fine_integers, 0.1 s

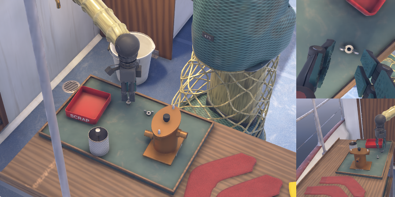R 657 -36 922, 0 1 -100, -79 -61 -1, 45. Camera 1635 905 2259, -53 -46 -71, -66 75 1
65740,-3643,92211,-28096,13808,65,4480

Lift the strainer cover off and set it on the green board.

66503,-641,97004,-27688,14673,90,4481
